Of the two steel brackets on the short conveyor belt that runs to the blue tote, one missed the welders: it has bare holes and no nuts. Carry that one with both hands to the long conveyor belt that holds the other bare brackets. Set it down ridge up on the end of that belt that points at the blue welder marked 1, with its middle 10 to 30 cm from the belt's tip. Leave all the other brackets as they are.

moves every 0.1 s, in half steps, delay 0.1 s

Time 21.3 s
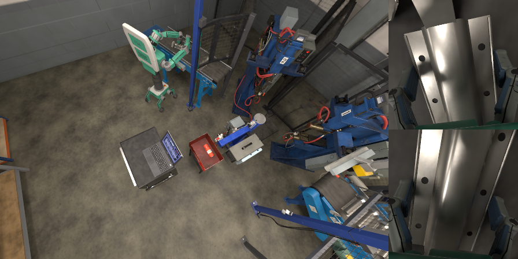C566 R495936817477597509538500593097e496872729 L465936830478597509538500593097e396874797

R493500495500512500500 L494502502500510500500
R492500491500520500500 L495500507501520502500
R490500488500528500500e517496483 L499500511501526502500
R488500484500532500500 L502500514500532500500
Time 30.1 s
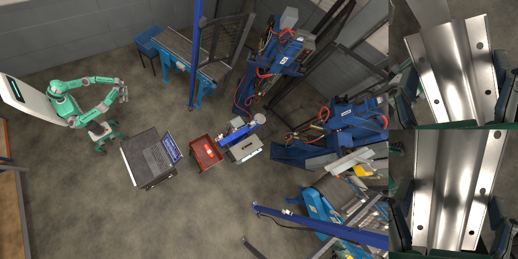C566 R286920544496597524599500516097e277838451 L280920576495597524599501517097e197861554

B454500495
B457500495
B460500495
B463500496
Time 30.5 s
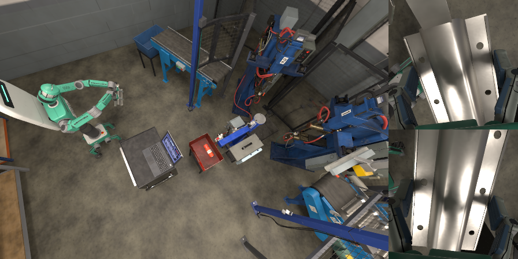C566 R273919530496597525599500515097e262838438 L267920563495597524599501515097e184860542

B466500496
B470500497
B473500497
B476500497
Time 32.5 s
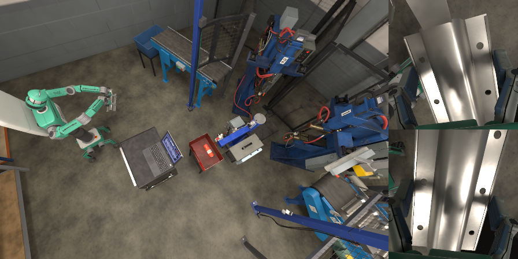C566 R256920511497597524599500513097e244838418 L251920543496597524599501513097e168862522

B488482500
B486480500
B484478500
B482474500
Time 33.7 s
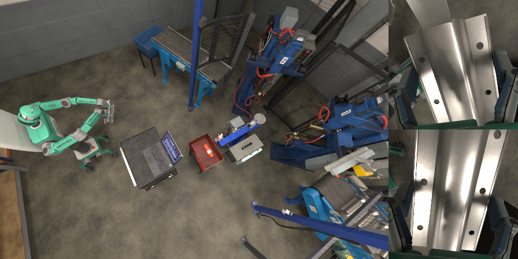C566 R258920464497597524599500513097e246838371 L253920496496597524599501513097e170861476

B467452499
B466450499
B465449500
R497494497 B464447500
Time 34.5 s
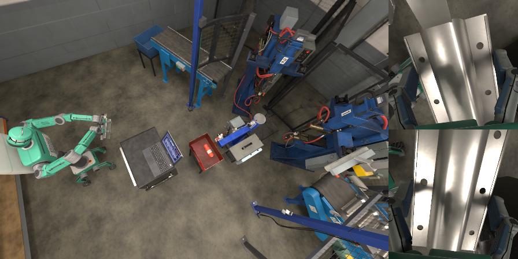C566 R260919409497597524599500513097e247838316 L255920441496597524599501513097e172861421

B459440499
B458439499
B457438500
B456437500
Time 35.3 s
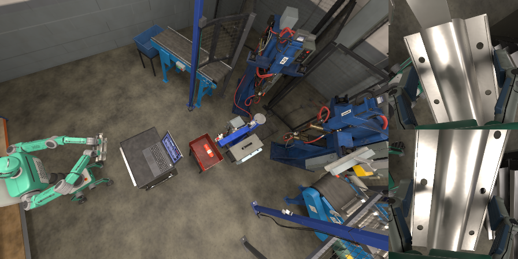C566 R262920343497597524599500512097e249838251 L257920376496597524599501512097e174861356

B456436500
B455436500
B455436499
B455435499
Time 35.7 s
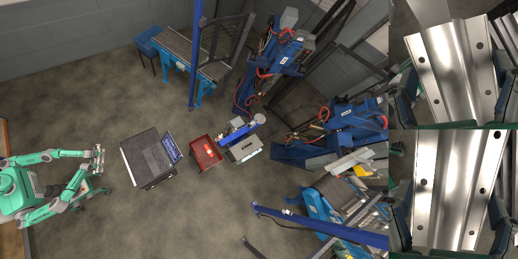C566 R263920310497597524599500512097e250838217 L258920342496597524599501512097e175861323

B456436499
B456436500
B458438500
B458439499
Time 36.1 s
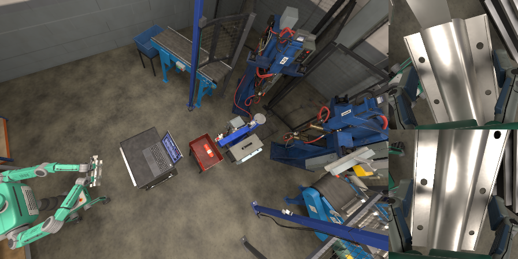C566 R264920277497597525599500512097e251838184 L259920309496597524599501512097e176861290

B459440499
B459441500
B460442500
B461444499
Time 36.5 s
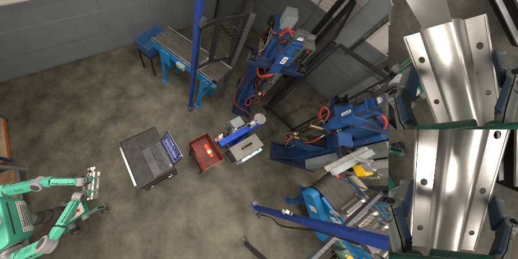C566 R265920246497597524599500512097e251838154 L260920278496597524599501512097e176861259

B462445499
B463446499
B464449500
B465450500
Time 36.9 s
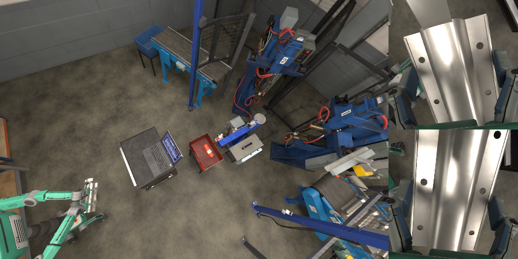C566 R266920218497597525599500512097e252838126 L261920250496597524599501512097e177861232

B467452500
B469454499
B470457499
B471459500
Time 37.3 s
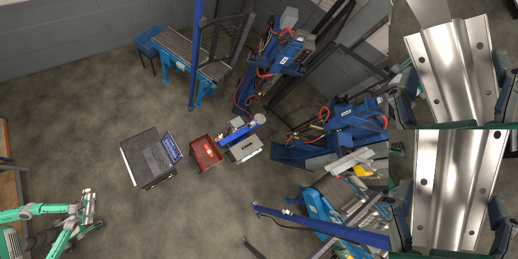C566 R266920194497597525599500512097e252838102 L262920226496597524599501512097e178861208

B473461500
B475463500
B477466499
B478469499
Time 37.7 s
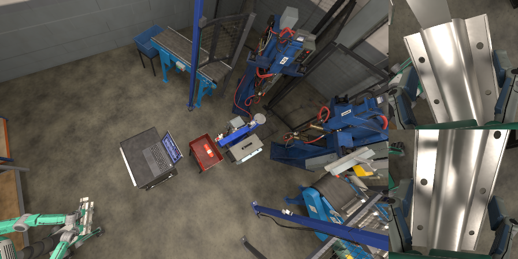C566 R267920175497597525599500511097e252838083 L262920207496597524599501511097e178861189

B480471500
B482474500
B484477500
B486480500
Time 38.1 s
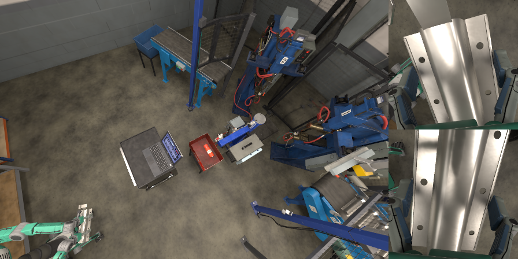C566 R267920161497597525599500511097e253838069 L262920193496597524599501511097e178861175

B488482500
B490485500
B492488500
B494492500
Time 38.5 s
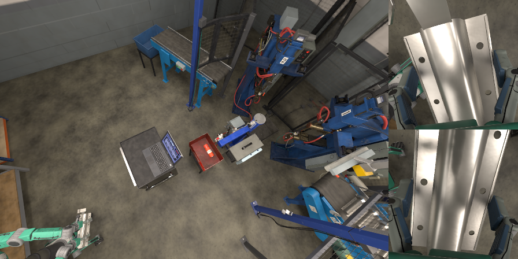C566 R267920153497597525599500511097e253838061 L262920185496597524599501511097e178861167

B496495500
B498497500
hold
hold
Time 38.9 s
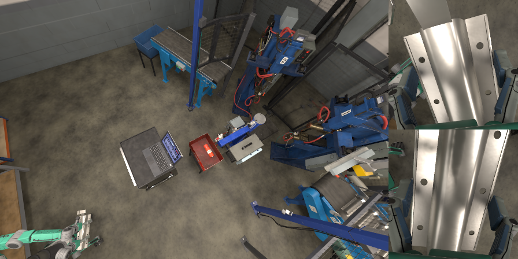C566 R267920151497597524599500511097e253838059 L262920183496597524599501511097e178861165

hold
hold
hold
L490494498 B503498500
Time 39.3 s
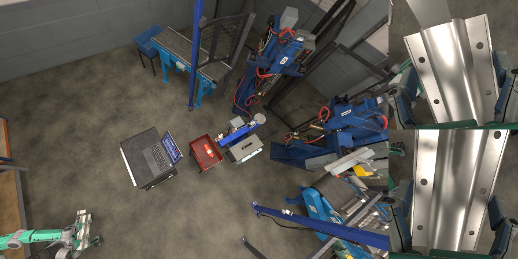C566 R267920151497597525599500511097e253838059 L262920183496597524599501511097e179861165

B506495501
R499494498500500500500 B509492501
B511490502
B514488502
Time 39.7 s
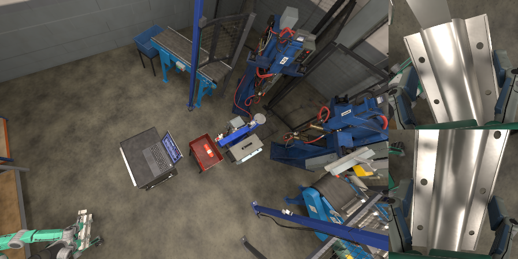C566 R271919151497597524599500512097e258838059 L266920184496597524599501512097e183862164

B516485502
B519483502
B522481503
B525479503
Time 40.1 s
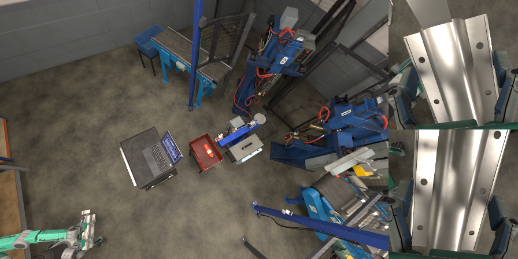C566 R281919151497597524599500512097e268838058 L276920183496597524599501512097e193862163

B527477504
B529475504
B532473504
B534471504
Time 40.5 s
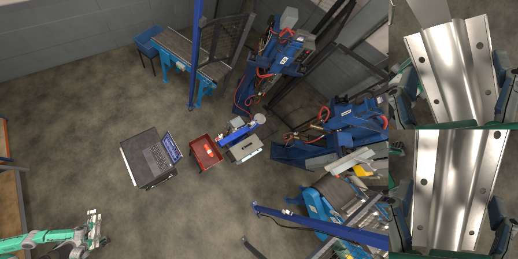C566 R296919151497597524599500513097e284838059 L291920184496597524599501513097e208862163

B536469505
B538467505
B541465505
B543463505
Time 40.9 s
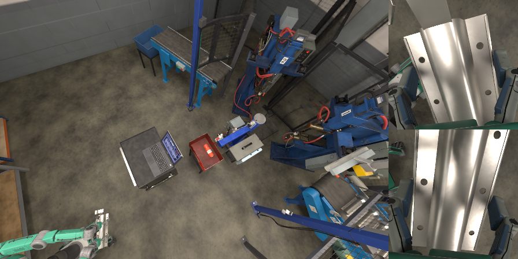C566 R317919152496597524599500515097e306838059 L311920184495597524599501515097e228862162

B545462506
B546461506
R496494498 B547459506
B549457506
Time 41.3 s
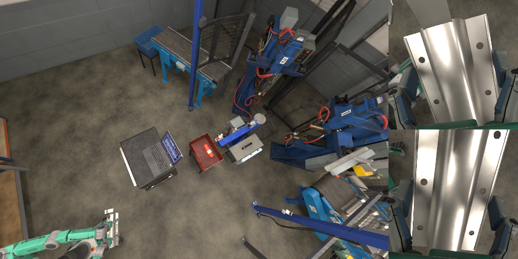C566 R341919153496597524599500517097e332838060 L335920185495597524599501517097e252862162

B551456507
B552455507
B553454507
B555453507
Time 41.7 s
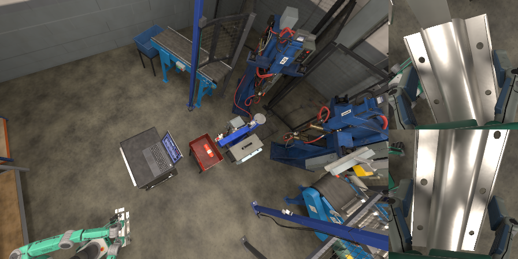C566 R369920155495597524598500518097e361838062 L362920187494597524598501518097e280862161

B556452507
B557452507
B557451507
B558450507
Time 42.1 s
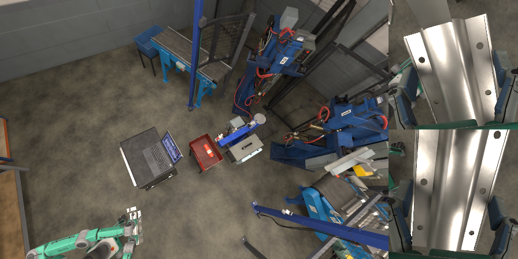C566 R399919157495597524598500520097e394838064 L391920189494597524598501520097e310862162

B559450508
B560449508
B560449508
B559449508
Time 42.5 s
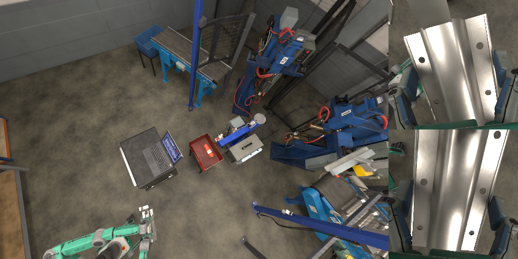C566 R430920161494597524597500523097e427838067 L422920193493597524597501523097e341862164

B559449507
B559449507
B559450508
B560449508
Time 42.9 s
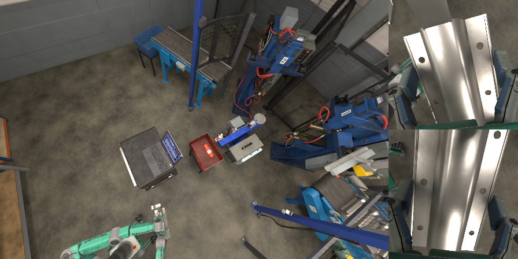C566 R461919165494597524597500525097e460838071 L452920196493597524597501525097e372862166

B559449507
B558450507
B557452507
B556452507
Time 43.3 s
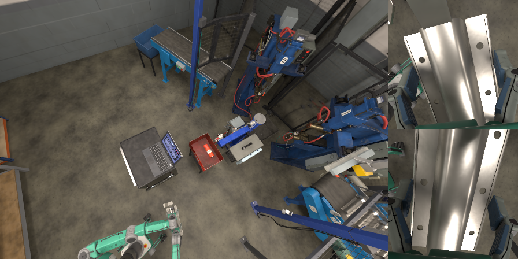C566 R492920169493597524596500527097e493838076 L483920200492597523596501527097e403862168

B555452507
B554454507
B553455507
B551456507
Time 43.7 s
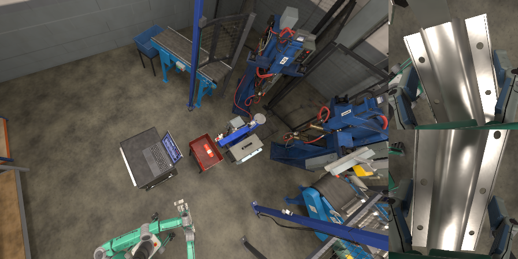C566 R521920175493597524596500529097e523838081 L511920205492597523596501529097e431861172

B550457507
B549458506
B547460506
B545461506
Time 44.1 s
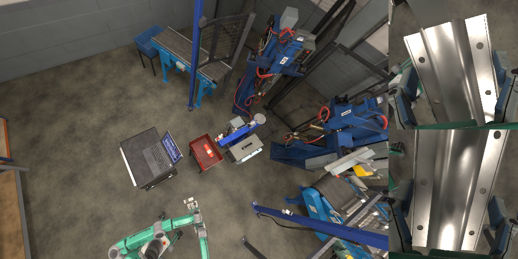C566 R546920180492597523595500531097e551838086 L536920210491597523595501531097e457861175

B544463506
B541465505
B539466505
B537468505
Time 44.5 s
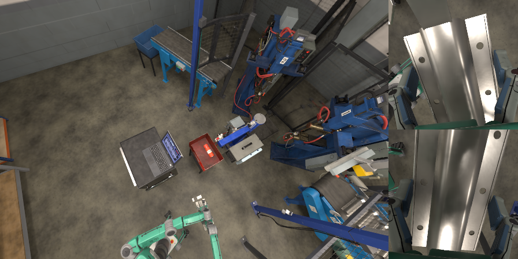C566 R568920184492597523595500532097e574838091 L557920215491597523595501532097e479861178

B535470504
B533472504
B530473504
B528476504
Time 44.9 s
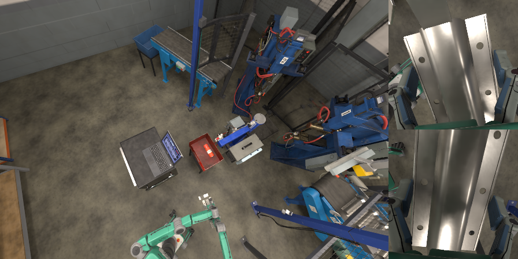C566 R586920188491597523594500533097e592838095 L574920219491597523594501533097e496861181

B526478503
B523480503
B520482503
B518485502
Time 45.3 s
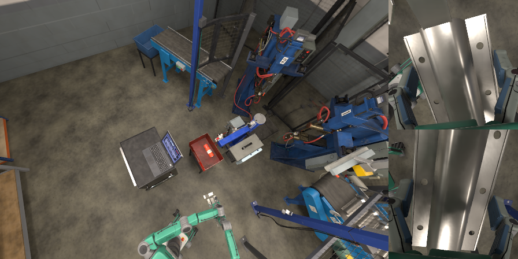C566 R598920191491597523594500534097e605838098 L586920222490597523594501534097e508861183

B515487502
B512489502
B509492501
B507494501
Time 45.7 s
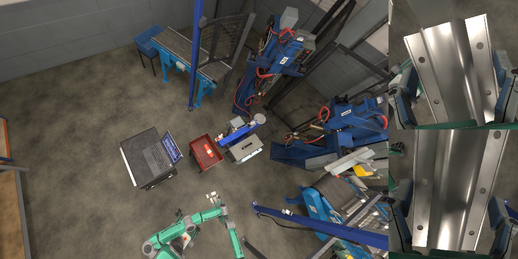C566 R604920193491597523594500534097e613838100 L592920223490597523594501535097e515861185

B505496501
hold
hold
hold
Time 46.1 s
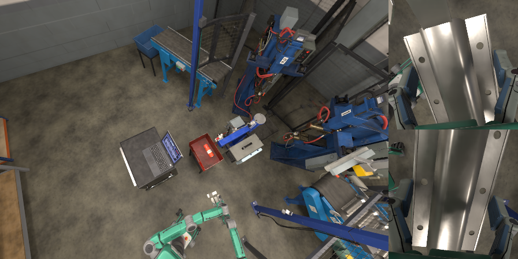C566 R606920193491597523594500535097e614838100 L594920224490597523594501535097e517861185

R496492498500500500500
L490494495 B502499500
L490494495500500500500 B507498500
B511497500
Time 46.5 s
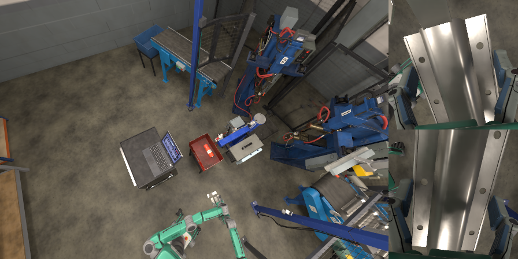C566 R606919194491597523594500535097e615838101 L594920224490597523594501535097e518862185

L495496497 B516496500
R499496498 B520495500
B525494500
B528492499
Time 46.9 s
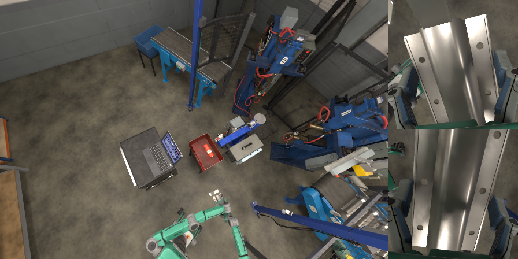C566 R614919199491597523594500534097e622838106 L601920229490597523594501535097e525864189

B533491499
B537490500
B541490500
B544489500
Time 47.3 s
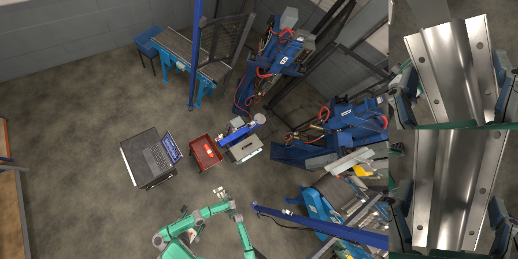C566 R627919208491597523594500534097e635838114 L615920238490597523594501534097e539864198

B548488499
B551486499
B554485499
B557485500
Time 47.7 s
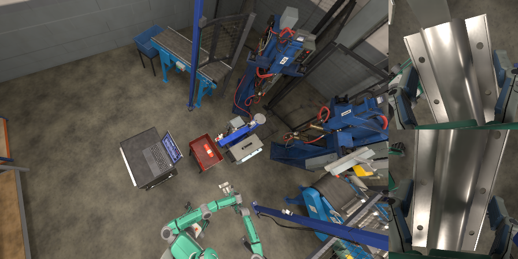C566 R645919220491597523594500534097e653838127 L633920250490597523594501534097e557864210

B560485500
B563484499
B566483499
B567482499
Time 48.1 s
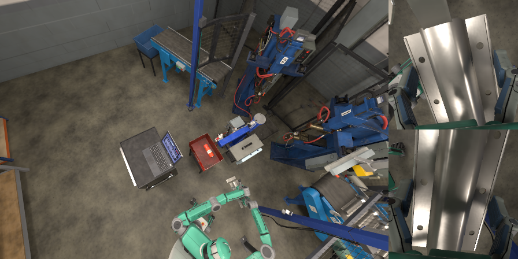C566 R668919236491597523594500534097e676838142 L656920266490597523594501534097e580864226

B569481499
B571481500
B572481500
B573481499
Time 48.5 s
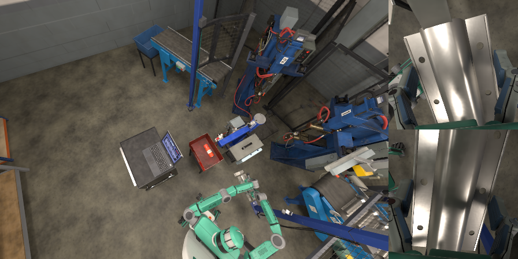C566 R694919253491597523594501534097e702838160 L682920283490597523594501534097e605864243

B574481499
B575481499
B575480499
B575480499
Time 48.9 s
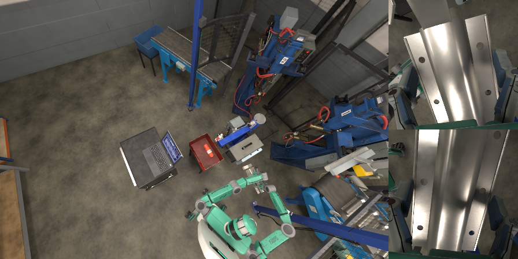C566 R721919271491597523594501533097e728838178 L709920302490597523594501533097e632863262

B574480499
B574481499
B574481500
B572481500
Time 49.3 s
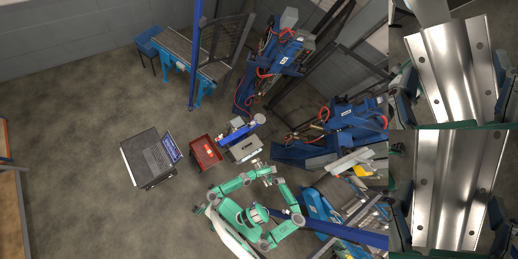C566 R748920289491597523594501533097e755838196 L736920320490597523594502533097e659863280

B571481499
B569482499
B567483499
B566483499
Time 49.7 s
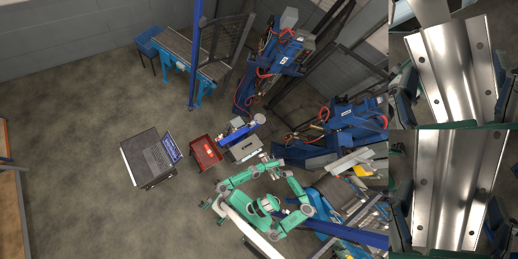C566 R773919306491597523594501533097e780838213 L762920337490597523594502533097e685863298

B563483500
B561484500
B557485499
B555486499
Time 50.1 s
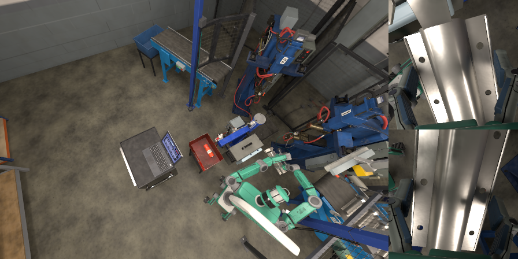C566 R796920321491597523595501533097e803838228 L784920352491597523595502533097e707863313

L485492495 B551487500
B548488500
B544488499
B541489499
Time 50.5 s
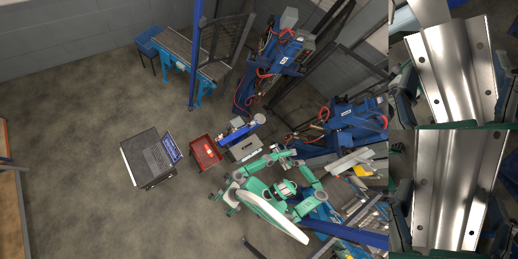C566 R813920333491597523594501533097e820838240 L802920364491597523594502533097e724862325

B537490500
B533491500
B529492500
B524494500
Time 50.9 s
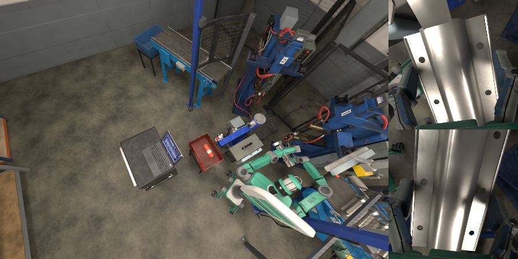C566 R826920341491597523594501533097e833838248 L815920372490597523594502533097e737862334

B520495500
B516496499
B511497499
B507498500
